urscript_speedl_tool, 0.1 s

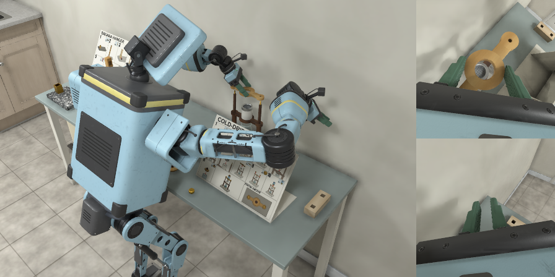R 436 856 1199, 77 64 5, 6 0 -100, 19. L 155 892 1512, 62 77 -14, -21 -1 -98, 70. Base. Camera 1207, -2 61 79, 100 3 0

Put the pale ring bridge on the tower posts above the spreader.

speedl(in_tool([0.000, 0.000, 0.000, 0.00, 0.00, 0.00]), a=5) # right
rq_move(211) # right
speedl(in_tool([-0.015, -0.011, 0.030, 0.00, 0.00, 0.00]), a=5) # left
rq_move(115) # left
set_base([0.000, 0.000, 0.00])
